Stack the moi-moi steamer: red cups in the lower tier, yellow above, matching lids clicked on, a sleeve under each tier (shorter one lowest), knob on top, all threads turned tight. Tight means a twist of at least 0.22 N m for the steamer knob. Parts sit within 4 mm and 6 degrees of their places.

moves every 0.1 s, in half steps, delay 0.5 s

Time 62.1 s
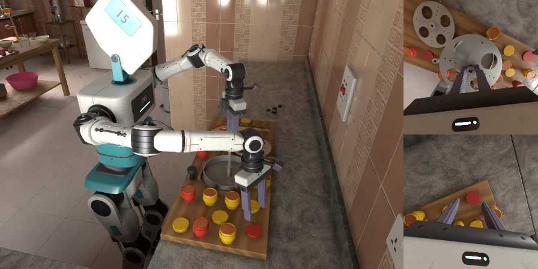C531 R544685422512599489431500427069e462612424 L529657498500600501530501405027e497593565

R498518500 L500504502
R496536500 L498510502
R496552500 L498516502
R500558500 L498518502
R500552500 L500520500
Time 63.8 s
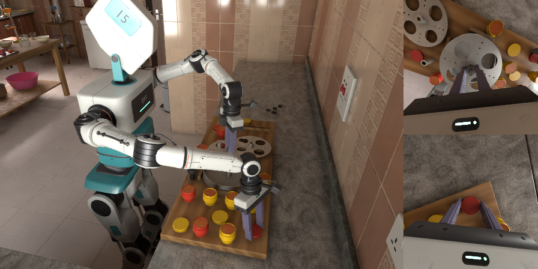C531 R544703420512599489432500427057e463621423 L528676497500600500530500405027e500601566

R500488502 L500510502500500500514
R498480502500498500500
R493472505500496500500
R481468512500494500500
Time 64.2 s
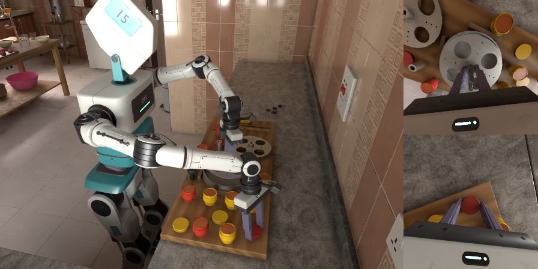C531 R544703420512599489432500427057e463621423 L528688497500600500530500405027e502606565

R472466521500490500500
R463468527500488500500
R457472531500488502500 L500498498
R455476532500488502500 L500492498
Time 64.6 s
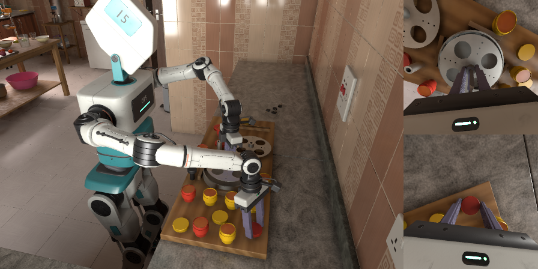C531 R544700420513599489433500426057e461619422 L528690497500600500530500405033e502607565

R456478534502488502500 L502484500
R454480536502488502500e470476482 L513474507
R452482536500488502500 L526466515500498500500
R452484536500488502500 L538460530500494500500
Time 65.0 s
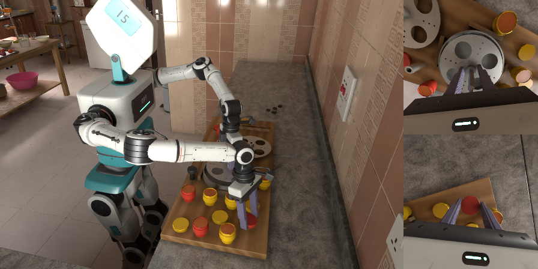C531 R537693425514598489439500421057e455613416 L528690497500600500530500405041e502607565

R452486534500488502500 L544456545500494500500
R452486534502488502500 L540458566500494500500e502474550
R452488536502488500500 L530468583500494500528
R452490538500488500500 L517480593500494500500
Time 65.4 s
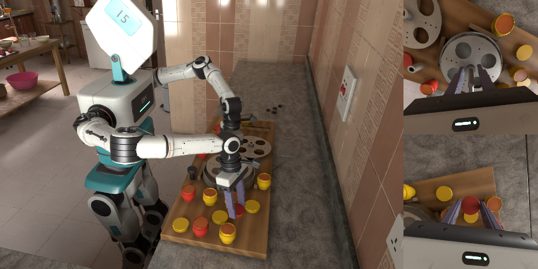C531 R527688433515598491446500416057e448608412 L530685498500600500530500405041e502605566

R452492538500486502500 L507490596502494500500
R452494536500488502500 L498500597502494500500
R450494534500488502500e481488494 L487508596502494500500e487486590
R450496534500488502500 L479516595500494500500e482490589
